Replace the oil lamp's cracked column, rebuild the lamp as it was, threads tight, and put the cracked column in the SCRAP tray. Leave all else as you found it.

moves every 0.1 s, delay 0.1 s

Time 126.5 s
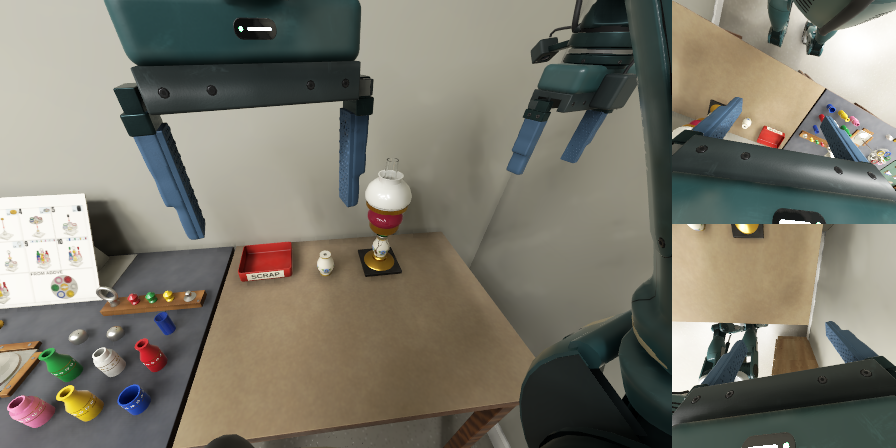C536 R579539340500600500593500537110e527476286 L489529291500600500407500463110e421487260

hold
L500501501
L498503504501502501500
L496506509503504502500
L493509515505506503500
L490513520507509504500
L488517526508513506500e497505504
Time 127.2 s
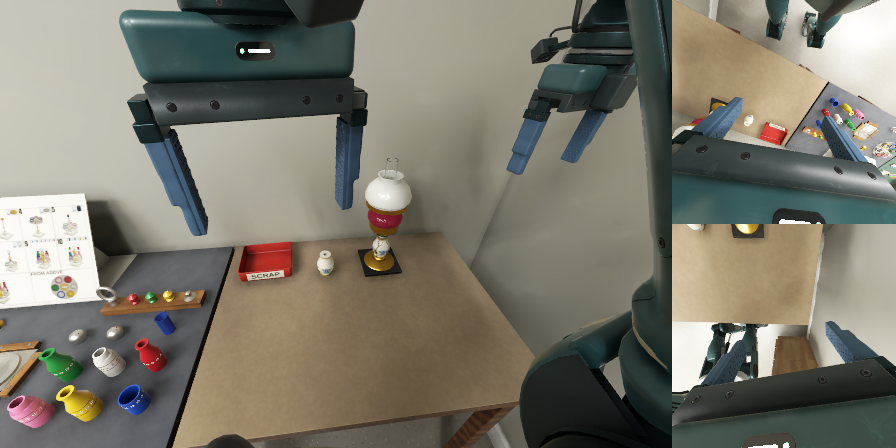C536 R579539340500600500593500537110e527476286 L486532296497600505405498469110e420489262

L485520531509516508500e497506504
L482521534510519510500e496508506
L479522537511522513500e495510507
L478524539511525516500
L477524540511527519500
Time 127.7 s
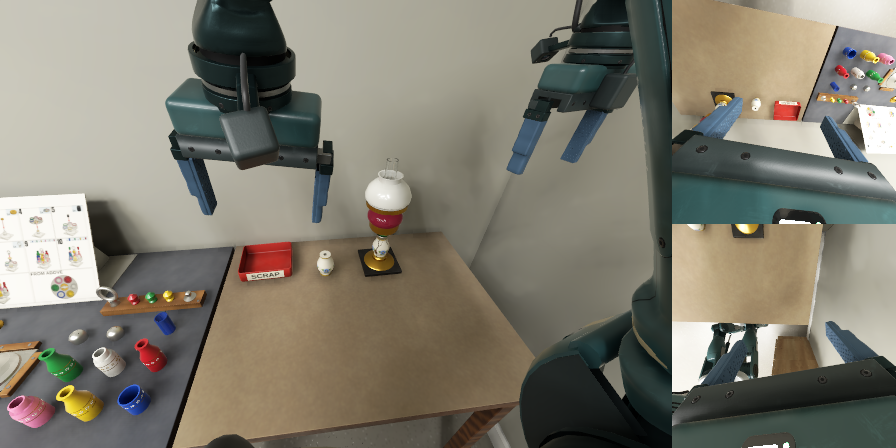C536 R579539340500600500593500537110e527476286 L478542312485596524401485499110e419492264

L477523540511530522500
L477523540509533524500
L479522538508535528500e493516509
L483521535507536531500e493518510
L488520531506537533500e494517509
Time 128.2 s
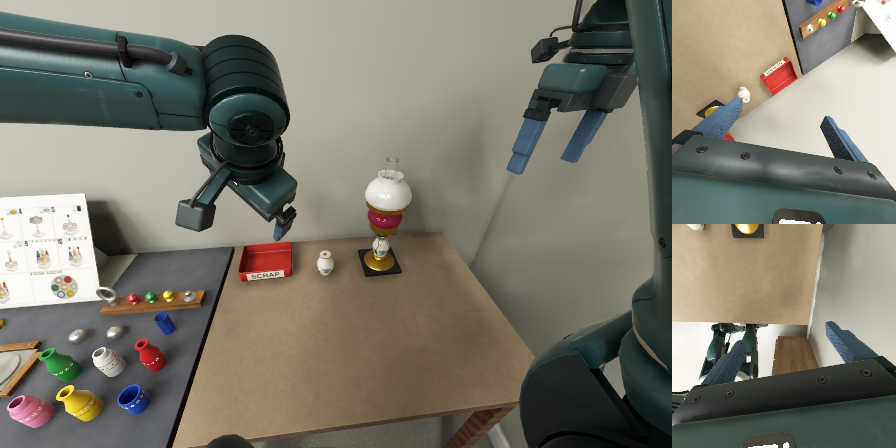C536 R579539340500600500593500537110e527476286 L465555333470579554431444545110e416500269

L493519527505537535500e494516507
L497519523504537536500e494518507
L502520518503536537500e494518507
L507520513504535537500e495517506
L512519508504534537500e495518506
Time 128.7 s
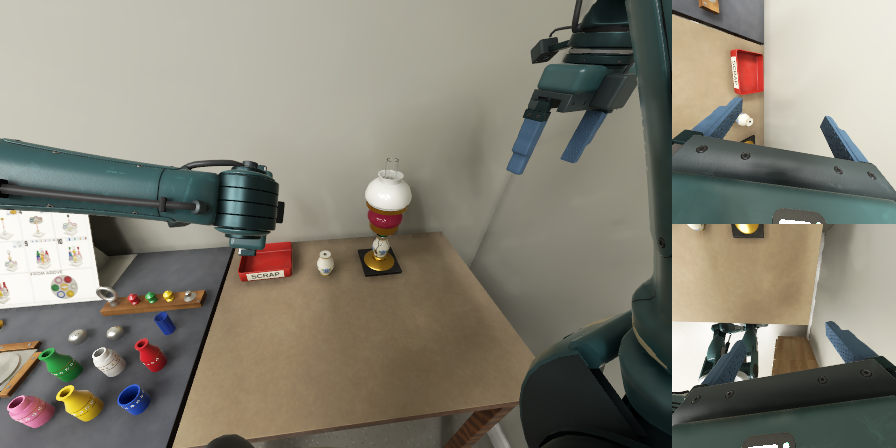C536 R579539340500600500593500537110e527477286 L463568348475552582529423557110e413511274

L515519503504532536500e495517505
L517519498504531533500e496515504
L518519495505528531500e495514503
L518518492505525528500e496513503
L518517490505523525500e496511502
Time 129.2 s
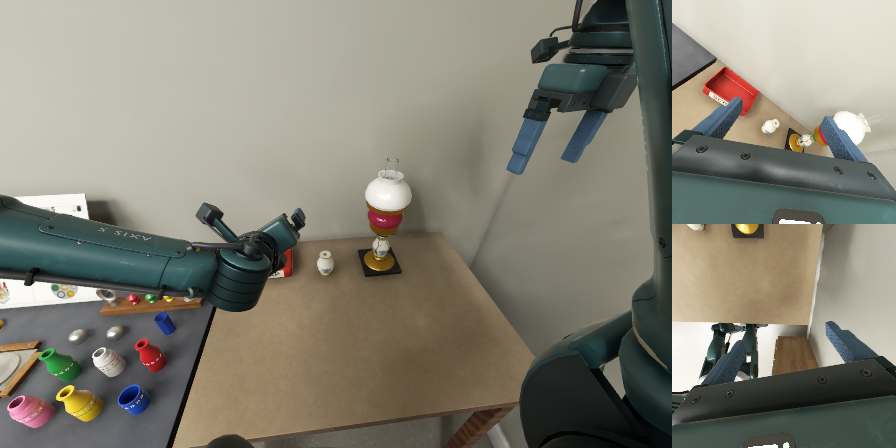C536 R579539340500600500593500537110e527476286 L470577348497537593588457520110e411518276

L516514490506520522500e497510502
L514512490505517518500e497509501
L511510491504513514500e498507501
L508508492503509510500e498505501
L506505495502506506500e500503501
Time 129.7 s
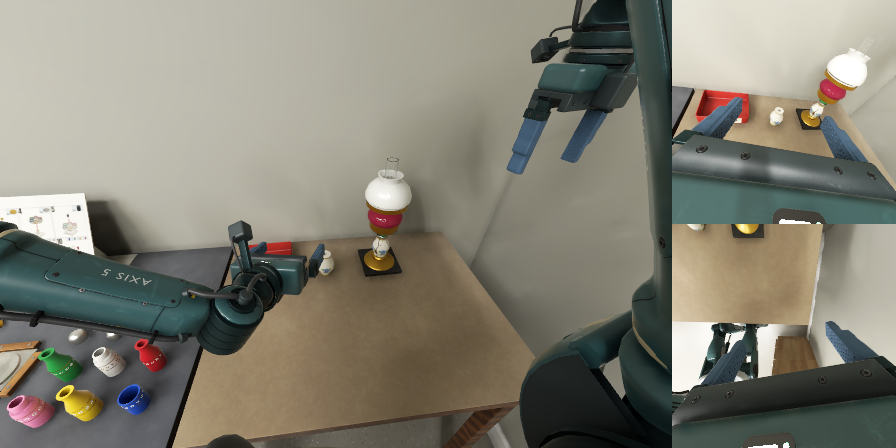C536 R579539340500600500593500537110e527476286 L479585342519531593598496482110e409524277

L503502498501503503500e499501500
hold
hold
R506500496498501497500
R513499492496502493500
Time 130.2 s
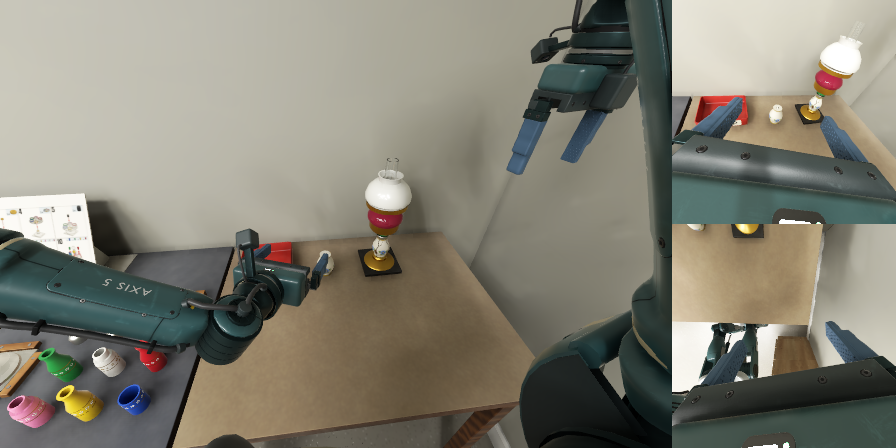C536 R579539339501600499593500536110e527477286 L480586341521531593597500477110e409525277

R517498484492503491500
R518496476488505490500
R517493471485505491500e494506507
R514491469484505492500e496505506
R511490469484506493500e496506506
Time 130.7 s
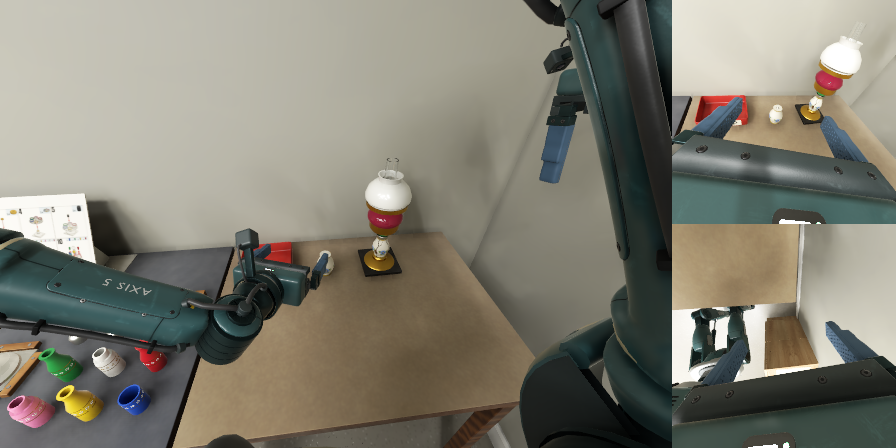C536 R588537329515597482595491531110e524480289 L480586341521531593597500478110e409525277

R508488469484506493500e495507507
R507485470483506494500e496506507
R505484470483506495500e497506507
R504482471483507495500e498506507
R503480472483507495500e498506506
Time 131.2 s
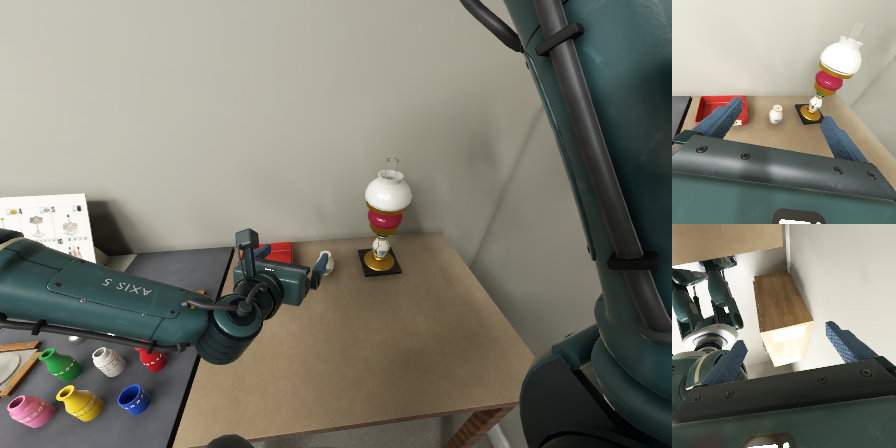C536 R592530313523584451596488524110e522483292 L480586341521531593597500478110e409525277

R505478474484505494500e498505506
R508476476484504492500e498505506
R507474478484504492500
R505473479484504492500
R501472480484505493500
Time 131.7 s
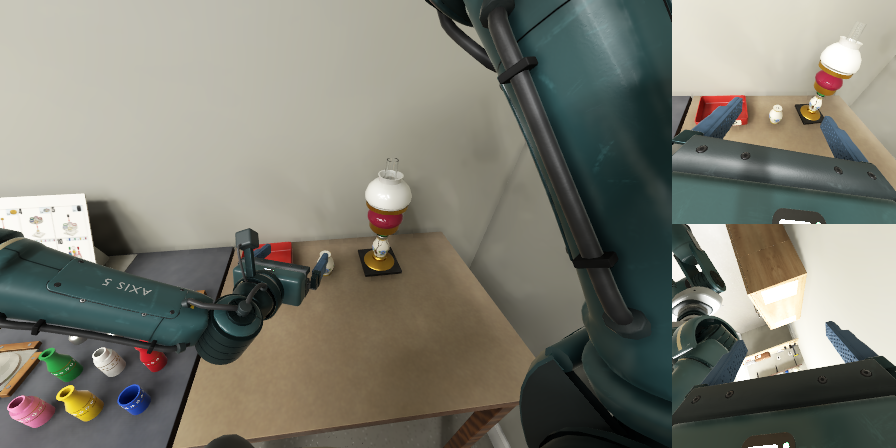C536 R596515298526560424596481518110e520486296 L480586341521531593597500478110e409525277

R497471481484506494500e498505505
R493471483484508494500e498504504
R488471485484509495500
R483472487485510496500e494514511
R479474489486511496500e491522517
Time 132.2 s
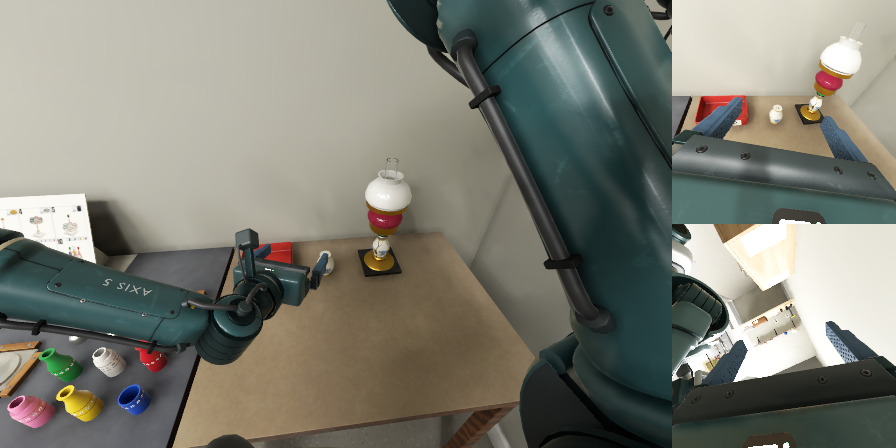C536 R592499288519532407596475512110e518491300 L480586341521531593597500478110e409525277

R475476492487513497500e491526519
R471477495488514498500e493527519
R468480497490515498500e494530519
R464483499491516498500e496539524
R461488503493517498500e503551531
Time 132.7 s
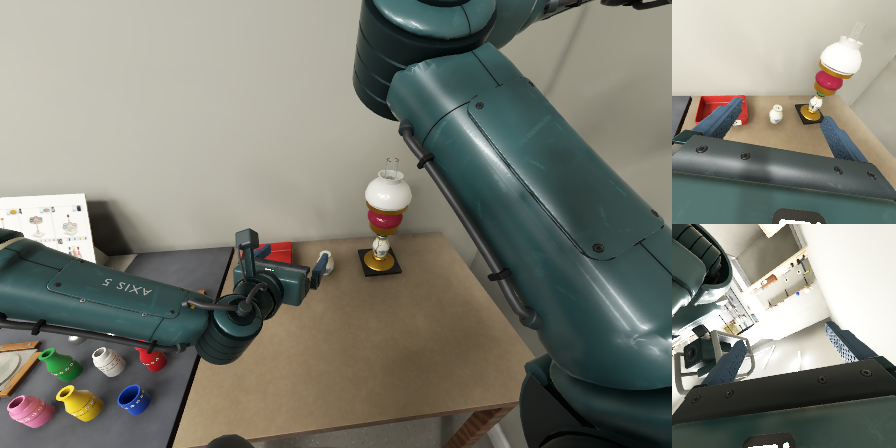C536 R577487284495510401595471493110e514507311 L480586341521531593597500478110e409524277

R459492507495517497500e510558532
R458497509498517497500e520560530
R456502511500518497500e530559527
R457507513502518496500e537555522
R459512515505517495500e545547517
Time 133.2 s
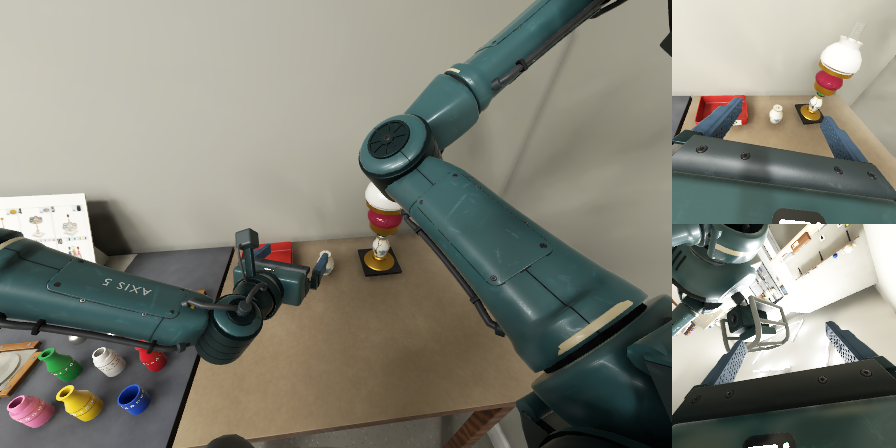C536 R555484288467506406588465467110e522533324 L480586341521531593597500478110e409524277

R462517517507515494500e550541512
R465520518508514492500e556531508
R469523519510514491500e558524503
R472525520511513491500e557515499
R476525520511511491500e554506496
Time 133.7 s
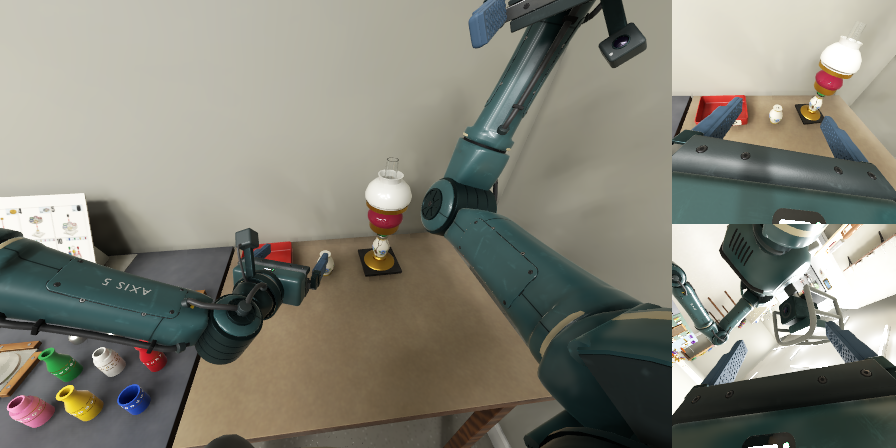C536 R534494297444525421569461439110e549553329 L480586341521531593597500478110e409524277

R479526520511510490500e550498494
R483526520511509489500e544491493
R486526520512508488500e539486492
R490526521512507488500e536481491
R493525521511507487500e532481490
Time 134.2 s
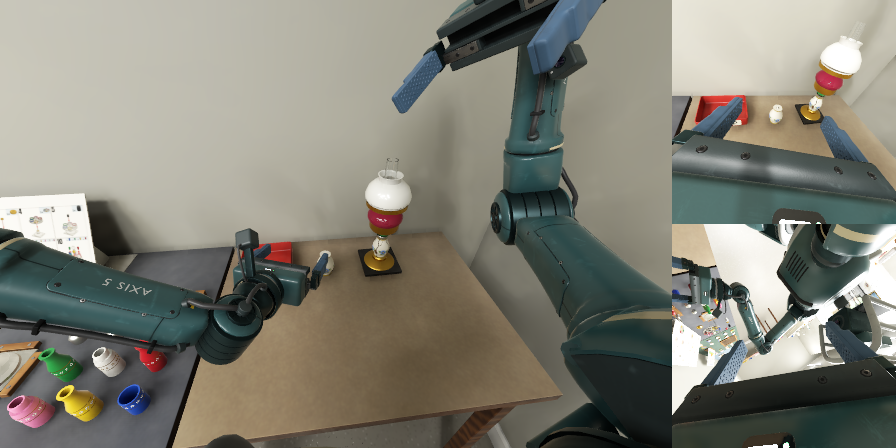C536 R523509308440552439550464421110e574552326 L480586341521531593597500478110e409524277

R495524521511506487500e527479490
R497523521511505486500e522476491 Le500499500
R499522521511505486500e518475491 Le501500500
R501521521511505486500e513475492
R503519522511505486500e511477492
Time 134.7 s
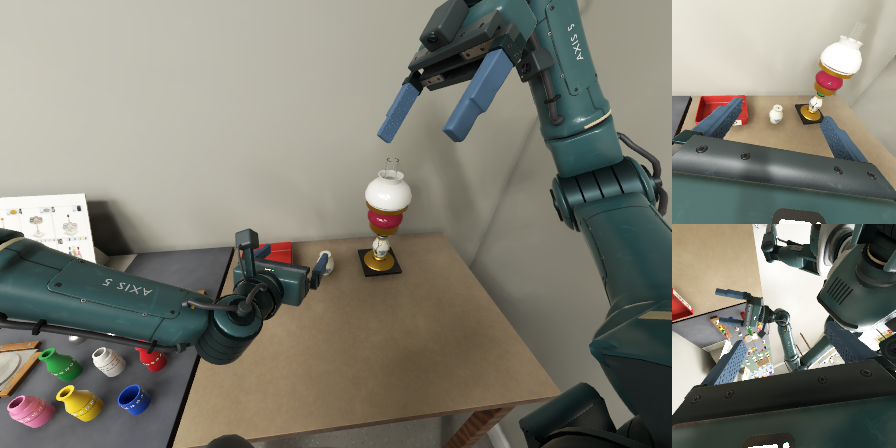C536 R521524321453579460531472409110e589537320 L480586341521531593597500478110e409524277

R504517522511505486500e507476493
R505515523510505486500e504477494
R505514523510505486500e501477495
R506512523511505485500e499477495
R508509523511505485500e497477495
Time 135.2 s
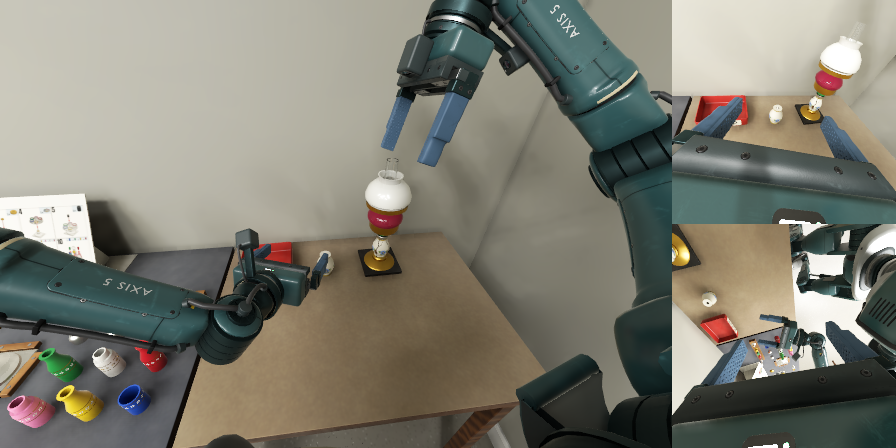C536 R523532332472594478518483403110e591527318 L480586341521531593597500478110e409524277

R511506522511504486500e498478494
R514504521510504486500e499479493
R513503516508504489500e499483494
R510501510505503492500e500488495
R506500504e500493497
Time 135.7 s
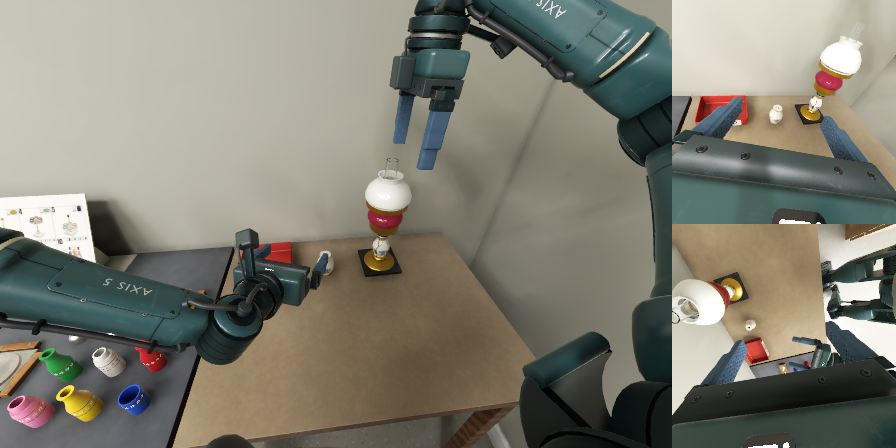C536 R529535344496600498508498400110e590516315 L480586341521531593597500478110e409524277

R502500501
hold
hold
R499502500 L500502500
R500509500e499509500 L500508500e499509499
R500517500e499518500 L500517500e498518499
